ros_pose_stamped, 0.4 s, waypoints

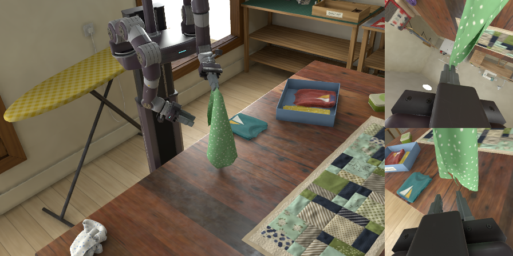R 375 -13 213, 46 71 -53, 82 -57 -4, 34. L 475 72 413, 88 -25 -42, 11 94 -32, 2. Base. Camera 1784 -619 1214, -76 33 -56, 45 89 -9
right_pose: {position: {x: 0.3746, y: -0.0131, z: 0.2128}, orientation: {x: -0.778, y: -0.398, z: -0.421, w: 0.241}}
right_gripper: {position: 0.0338}
left_pose: {position: {x: 0.4746, y: 0.0721, z: 0.4127}, orientation: {x: -0.034, y: 0.841, z: -0.167, w: 0.514}}
left_gripper: {position: 0.0019}
base: {forward: 0.0000, left: 0.0000, turn_left: 0.000}

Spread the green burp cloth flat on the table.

right_pose: {position: {x: 0.3978, y: -0.0149, z: 0.2147}, orientation: {x: -0.705, y: -0.482, z: -0.413, w: 0.316}}
left_pose: {position: {x: 0.4752, y: 0.0722, z: 0.4125}, orientation: {x: -0.033, y: 0.841, z: -0.167, w: 0.514}}
left_gripper: {position: 0.0000}
base: {forward: -0.0006, left: 0.0007, turn_left: 0.000}
